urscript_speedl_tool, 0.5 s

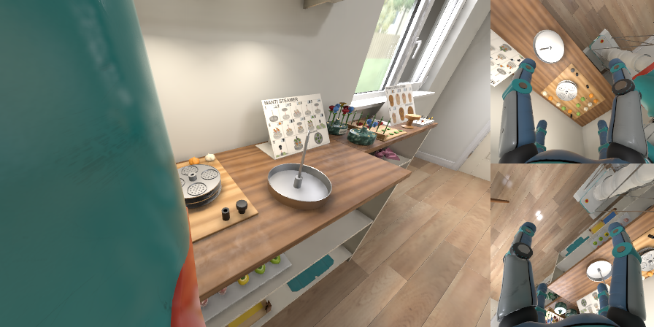R 328 -77 15, 0 100 0, -50 0 87, 126, tips 0 -73 123, 72 0 123, 0 72 123, -72 0 123. L 114 -188 345, 0 100 0, 50 0 -87, 126, tips 0 73 123, 73 0 123, 0 -73 123, -73 0 123. Base. Head 60 32. Camera 428, 0 53 85, 100 0 0

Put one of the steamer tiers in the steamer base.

speedl(in_tool([0.000, 0.000, 0.000, 0.00, 0.00, 0.00]), a=5) # right
rq_move(0) # right
set_thumb([0.000, 0.000, 0.000]) # right
set_index([0.000, 0.000, 0.000]) # right
set_middle([0.000, 0.000, 0.000]) # right
set_ring([0.000, 0.000, 0.000]) # right
speedl(in_tool([0.006, -0.003, 0.047, 0.00, -0.01, -0.32]), a=5) # left
rq_move(38) # left
set_thumb([0.000, -0.026, 0.000]) # left
set_index([-0.026, 0.000, 0.000]) # left
set_middle([0.000, 0.026, 0.000]) # left
set_ring([0.026, 0.000, 0.000]) # left
set_base([0.000, 0.000, 0.000])
set_head([0.00, 0.00])
